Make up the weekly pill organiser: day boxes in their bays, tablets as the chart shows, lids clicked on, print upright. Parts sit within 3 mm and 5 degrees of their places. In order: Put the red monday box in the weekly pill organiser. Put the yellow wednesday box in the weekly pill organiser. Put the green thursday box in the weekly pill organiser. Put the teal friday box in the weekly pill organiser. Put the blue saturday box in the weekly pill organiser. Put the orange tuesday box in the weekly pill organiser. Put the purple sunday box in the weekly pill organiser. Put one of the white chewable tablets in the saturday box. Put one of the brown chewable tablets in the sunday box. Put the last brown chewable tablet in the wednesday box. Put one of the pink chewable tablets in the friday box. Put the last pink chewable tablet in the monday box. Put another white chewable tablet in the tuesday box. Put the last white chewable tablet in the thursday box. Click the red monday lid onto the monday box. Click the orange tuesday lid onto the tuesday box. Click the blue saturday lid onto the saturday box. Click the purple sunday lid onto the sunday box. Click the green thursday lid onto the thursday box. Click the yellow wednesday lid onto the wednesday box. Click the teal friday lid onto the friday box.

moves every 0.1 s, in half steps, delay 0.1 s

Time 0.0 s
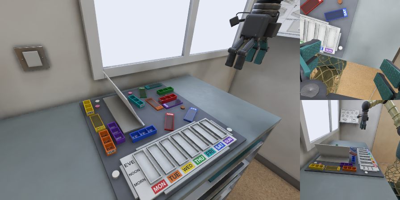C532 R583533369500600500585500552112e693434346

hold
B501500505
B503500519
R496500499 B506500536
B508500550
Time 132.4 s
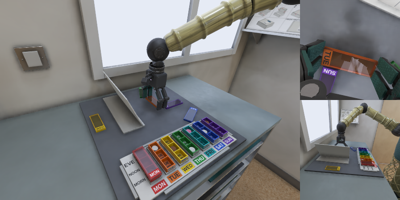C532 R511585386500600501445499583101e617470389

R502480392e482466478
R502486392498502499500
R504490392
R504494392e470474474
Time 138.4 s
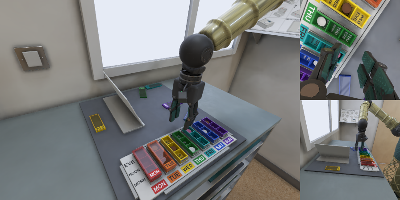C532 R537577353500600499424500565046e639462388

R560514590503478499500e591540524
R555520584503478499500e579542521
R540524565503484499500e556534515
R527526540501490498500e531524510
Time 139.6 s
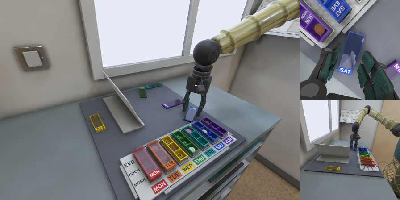C532 R552585376500600500413500549046e656473393

R501518498
R500510500
hold
hold
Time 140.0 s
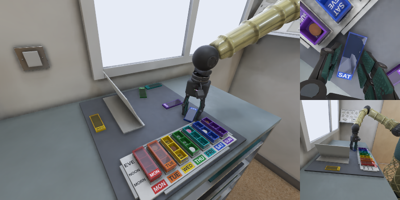C532 R552588376500600500413500549046e655473393

hold
R501500498500500500483
hold
hold
hold
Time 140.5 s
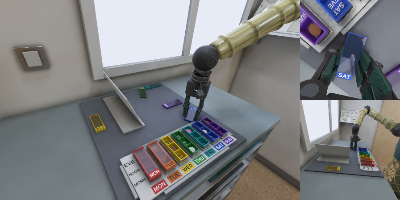C532 R552588375500600500413500549035e655473393

hold
R498498499500500500493
R498498499500500500504
hold
R501500498
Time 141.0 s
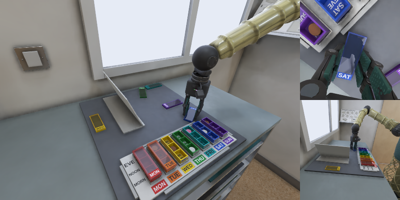C532 R552588375500600500413500549035e655473393

hold
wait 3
R500478500500502500500
R499458496500508500500e517490493
R502454482500532500500e512480489
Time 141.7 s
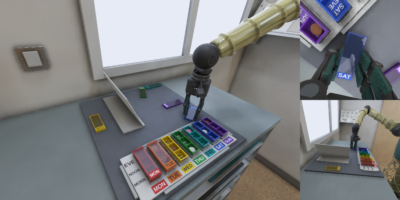C532 R552584375500600500414500551035e657472393

R506466468500560500500e503470484
R506476462500572500500e495464482
R506484462498574499500e489466482
R506490462498574499500e487466481
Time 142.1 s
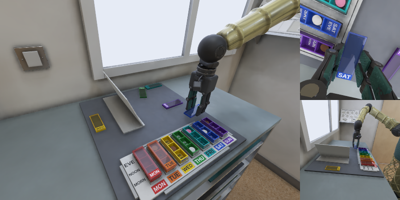C532 R553578368500600500449500586035e657465389

R506492462500574500500e485466481
R506494462500574500500e483466480
R504494461500574500500e481464479
R506498462498574499500
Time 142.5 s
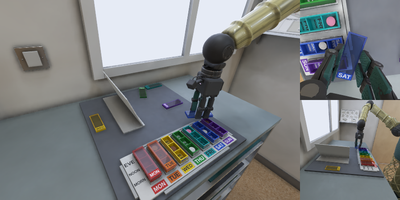C532 R554577360500600501502499600035e653457384

R506500462498576499500
R506498462500574500500e477460472
R506500462500574500500e475462473
R506504462500574500500e472460470
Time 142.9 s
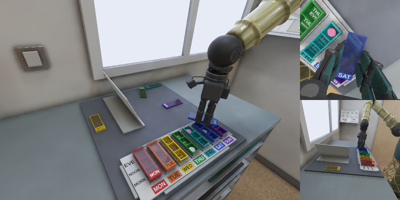C532 R555577352500600501556499583035e648448378

R505508464500570500500e466460468
R505514472500552500500
R502516482497534501500
R500512494497516501500
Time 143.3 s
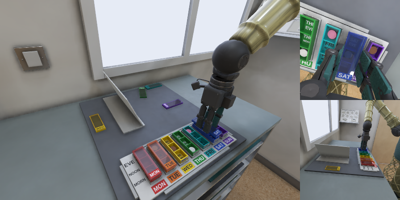C532 R556580345500600500584500554035e641441373

R500504500500504500500
hold
hold
R501498498500500500500
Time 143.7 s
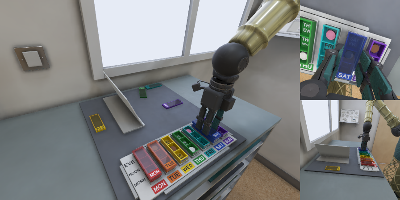C532 R556580345500600500585500553035e640441373

hold
hold
hold
hold
hold
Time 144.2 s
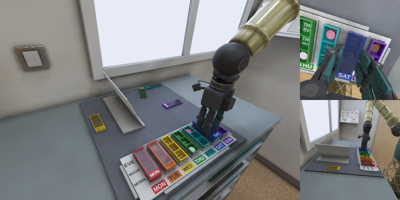C532 R556580345500600500585500553035e640441373

R500502500
R498506499
R498510499
R499512497
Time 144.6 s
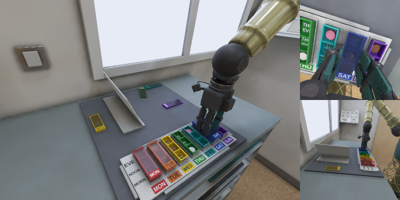C532 R556582345500600500585500553035e639442373

R501510498
R501510498
R500514500
R500518500e489510507
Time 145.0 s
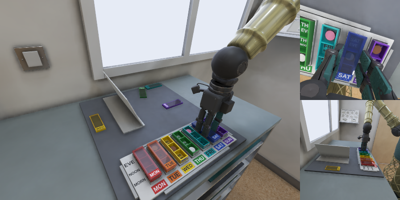C532 R556583345500600500585500553035e637441373

R500520500e489512509
R500500500e501498498
hold
hold
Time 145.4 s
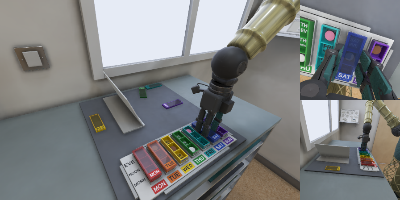C532 R556583345500600500585500553035e638442373

hold
hold
hold
R501500498500500500510
R501500498500500500505
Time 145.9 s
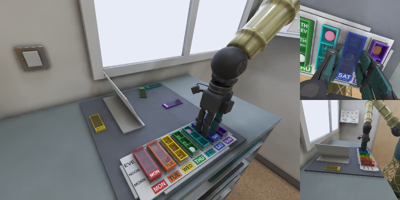C532 R556583345500600500585500553035e638442373

hold
hold
hold
hold
R500488500
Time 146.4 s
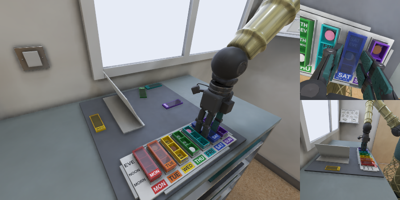C532 R556583345500600500585500553040e638442373

R500476500
R501482498
hold
R498500499
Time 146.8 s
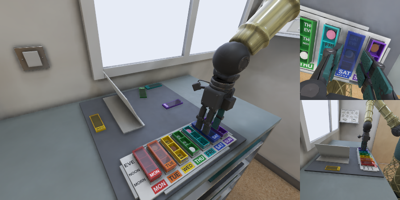C532 R557580345500600500585500553040e640440372

hold
hold
hold
R491490516500500500540
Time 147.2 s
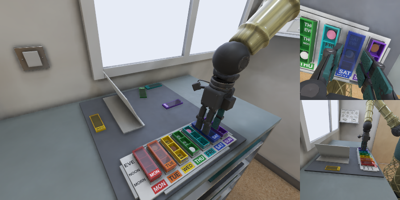C532 R556580345500600500585500553040e640440372

R482484538500500500540e517512512
R471484566500500500540e517522520
R462490589500500500540e507528525
R457496598500500500530e498532527
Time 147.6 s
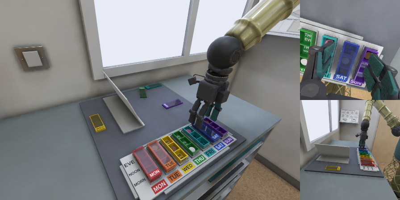C532 R552577356500600500585500553086e643445376

R454502599e490534526
R454508599e482534524
R456514600e476536524
R458522596e471538525
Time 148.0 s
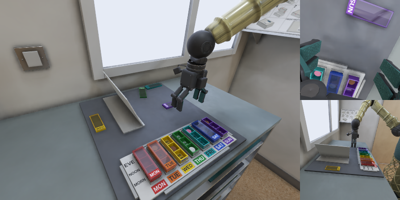C532 R542578378500600499585500553112e640453382

R460530588e467540525
R470538564e469534520
R482538536e475524513
R491524514e486512506
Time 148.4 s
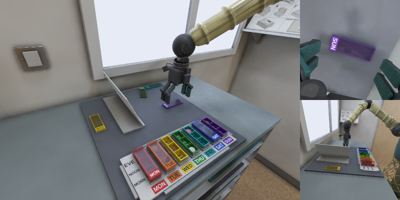C532 R535585395501600499585500553112e633460386

R497506501e496502501
hold
hold
hold
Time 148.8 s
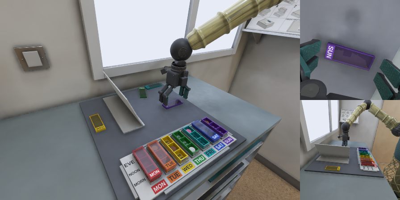C532 R535587395500600500585500553112e633461387

hold
hold
R498498499
hold
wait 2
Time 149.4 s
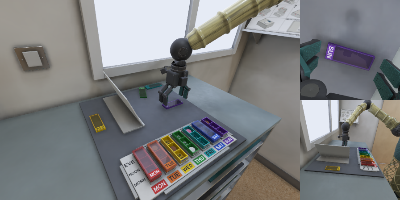C532 R534587396500600500585500553112e633461386

R499512497500502500500
R499524497
R500526500
R500520500
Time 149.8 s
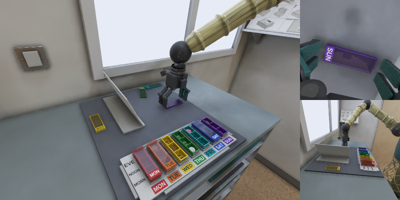C532 R534591396500600500585500552112e631462387

hold
hold
hold
R501500498500500500481
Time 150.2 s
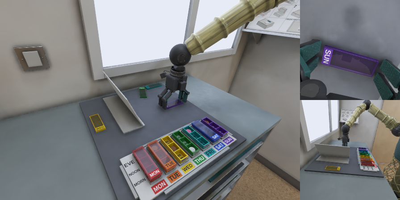C532 R534592395500600500585500552112e630462387

hold
hold
hold
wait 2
R502480494500496500500e513496500
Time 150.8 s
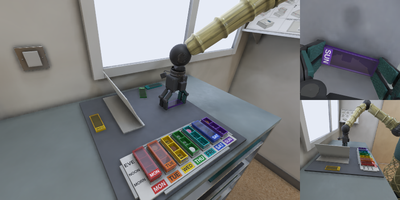C532 R534592395500600500585500552101e630462387

R509460486500486500500e530488497
R528454463502462501500e549484497
R546462439500438500500e563490499
R556472427501426498500e567496500
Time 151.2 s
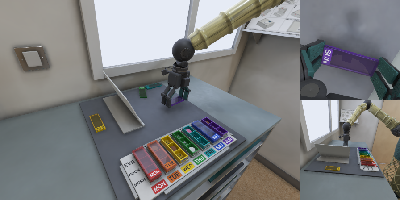C532 R539584390499600500573500568101e640459386

R556482427501424498500e563502501
R554488427499424497500e558506503
R554492427499426497500e553512504
R555496425498426499500e551514503
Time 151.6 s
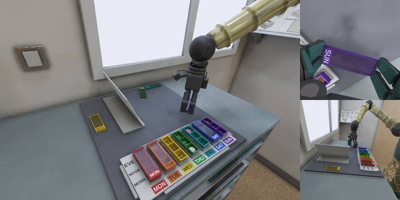C532 R549581376500600501531499595101e650460387

R555500425498426499500e547514504
R554502427501424498500e541514504
R551506432501428498500e534516504
R539514449498448499500e522514505
